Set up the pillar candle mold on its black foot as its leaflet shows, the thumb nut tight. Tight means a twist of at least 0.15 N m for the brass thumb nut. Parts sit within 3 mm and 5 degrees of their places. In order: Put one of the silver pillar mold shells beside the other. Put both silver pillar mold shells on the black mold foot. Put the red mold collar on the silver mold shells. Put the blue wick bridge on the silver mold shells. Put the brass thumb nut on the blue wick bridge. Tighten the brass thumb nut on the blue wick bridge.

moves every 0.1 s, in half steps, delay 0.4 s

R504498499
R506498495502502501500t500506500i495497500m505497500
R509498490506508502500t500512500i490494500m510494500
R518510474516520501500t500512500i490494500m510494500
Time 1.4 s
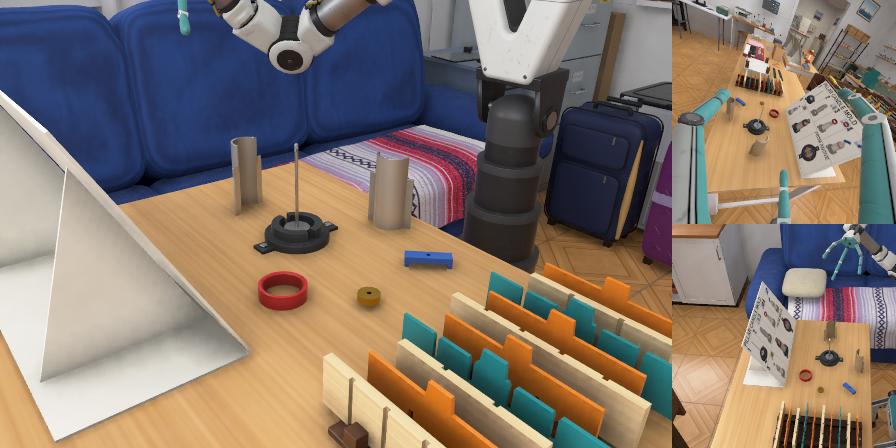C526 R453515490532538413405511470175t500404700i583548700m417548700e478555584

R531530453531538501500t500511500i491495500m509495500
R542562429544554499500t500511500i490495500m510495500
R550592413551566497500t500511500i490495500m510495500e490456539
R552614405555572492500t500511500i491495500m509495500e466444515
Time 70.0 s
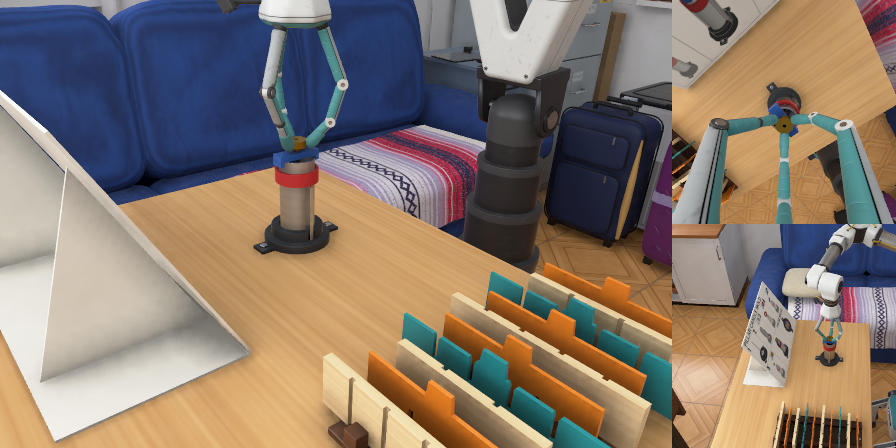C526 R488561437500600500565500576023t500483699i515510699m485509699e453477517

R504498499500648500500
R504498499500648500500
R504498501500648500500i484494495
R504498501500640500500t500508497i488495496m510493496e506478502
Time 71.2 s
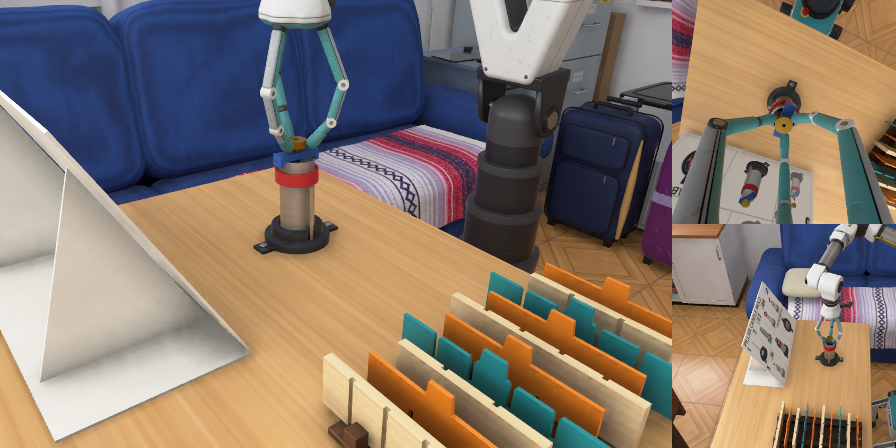C526 R488561437500600500550500413027t500480699i517510699m484510699e456469517

R504498501500476500500i501500500
R504498501499432502500
R504498501499390502500
R502498501499364502500
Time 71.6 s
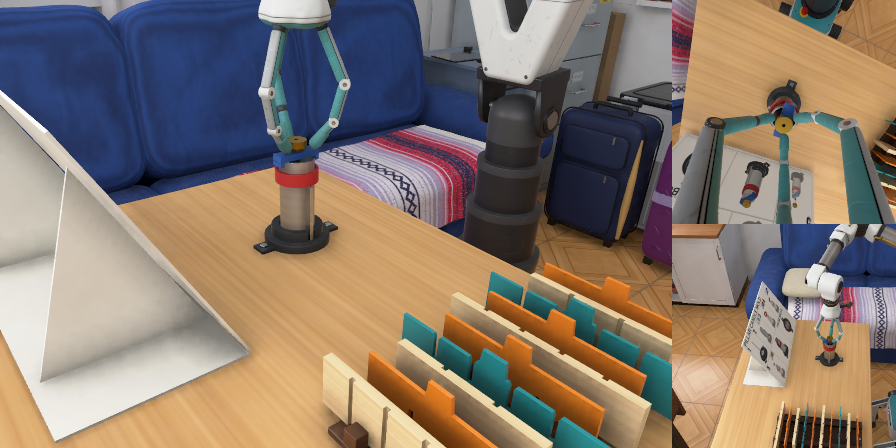C526 R488561437500600500550500413034t500477699i520512699m480512699e456469517

R502498501502356501500t500499500
R502498499502352501500e493522504
R502498499502352501500
R504498499500352500500
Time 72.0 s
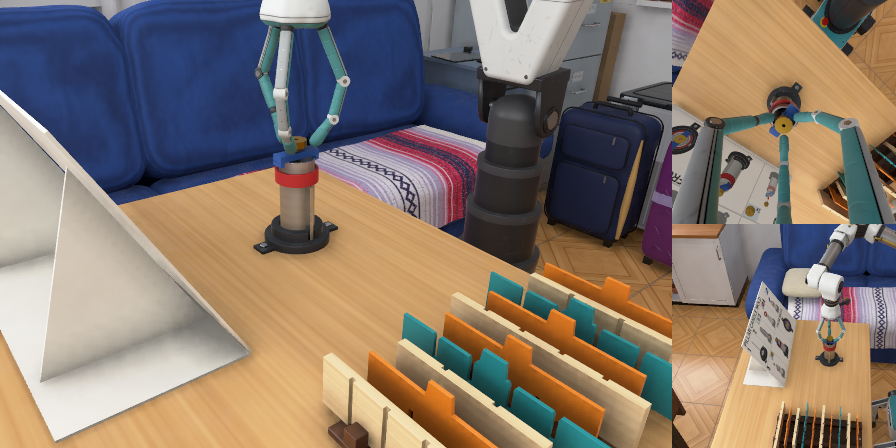C526 R488561437500600500579500439035t500476699i521512699m479512699e455471517

R504498499500352500500e495520503
R504498501500352500500
R502498501499352502500
R502498499499352502500
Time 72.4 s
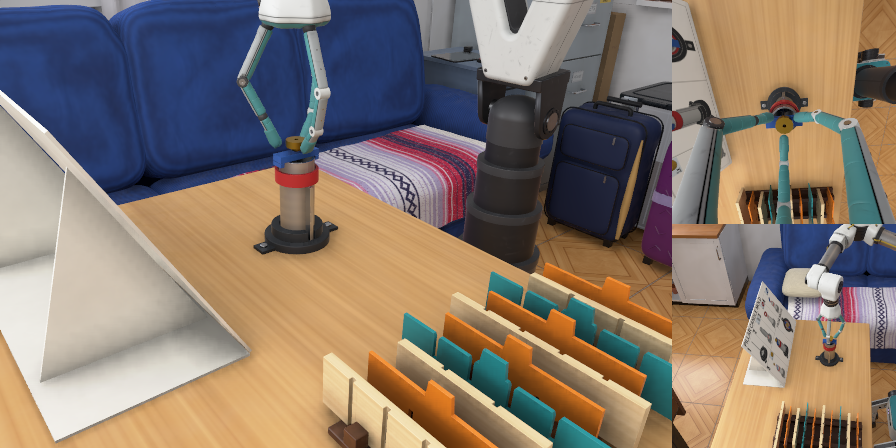C526 R488561437500600500599500517035t500475699i521512699m479512699e454474517

R502498499500352500500e495518503
R502498501500352500500
R502498501500352500500
R502496501500352500500e497514503
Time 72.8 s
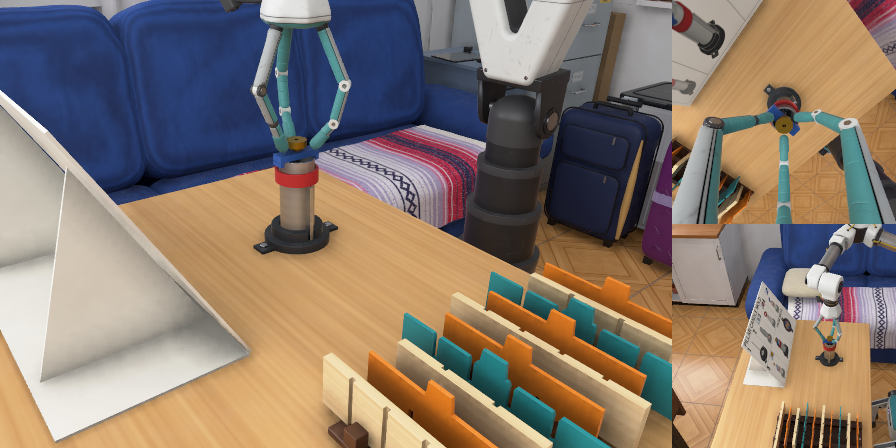C526 R488561437500600500554500584035t500475699i521512699m479512699e453477518

R504498501499352502500
R504498499499352502500
R504500499500352500500
R502500499502352501500e497512503
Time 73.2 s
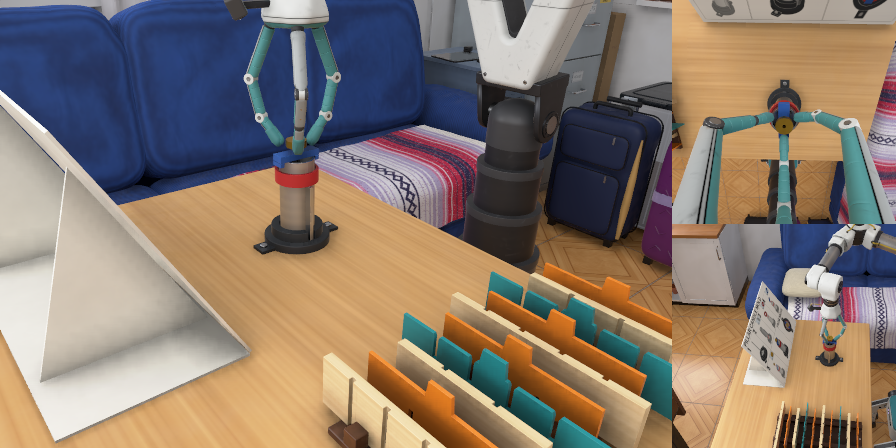C526 R488561437500600500463500593035t500475699i521512699m479512699e452481518

R502498499502352501500
R502496501499352502500
R502498501500352500500
R502498501500352500500e496514507
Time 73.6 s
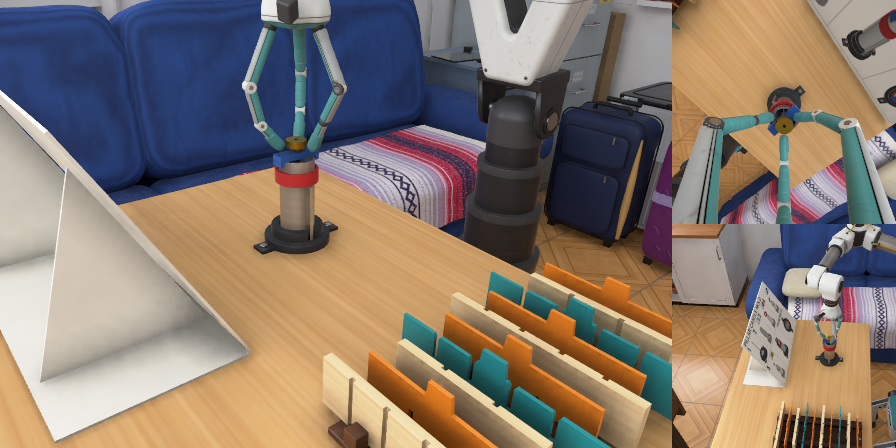C526 R488562437500600500406500535035t500475699i521512699m479512699e452483518

R502498499500352500500
R504498499500352500500
R504498499502352501500t500504500i496498500m504498500e500506500
R502498501501352502500t500509500
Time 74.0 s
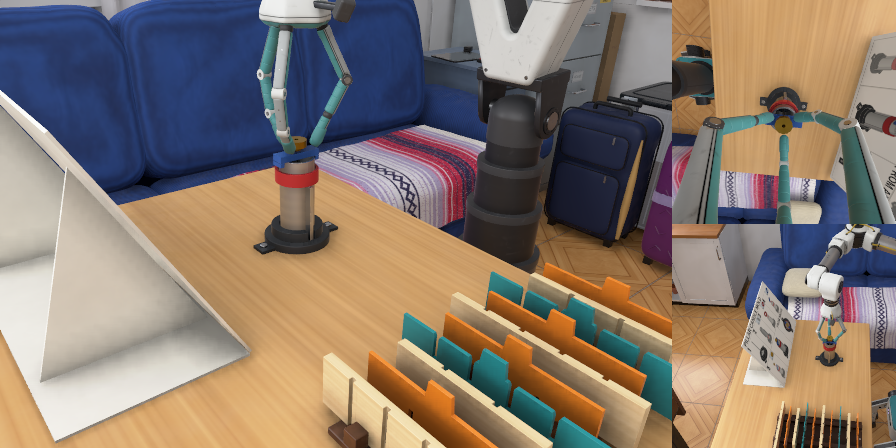C526 R488561437500600500411500454035t500475699i521512699m479512699e452485518

R502498499499378502500t500504500m504498500
R504500501500422500500t500504500i496498500m504498500
R502498499500462500500t500498500i496498500m504498500
Rt500504499i496497499m505497499
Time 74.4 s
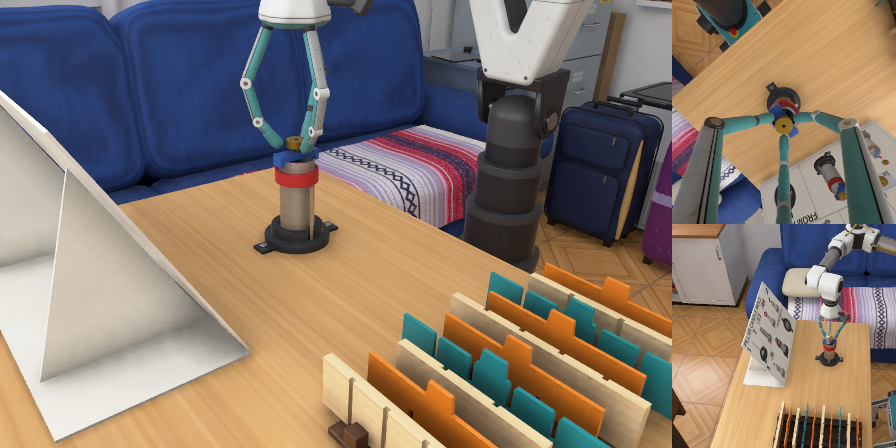C526 R488561437500600500464500407031t500478699i519511699m481511699e452486518

Rt500509497i491494496m509495496
Rt500512496i488492495m513494495
R502498501500508500500m513494495
R502498501500546500500t500511497
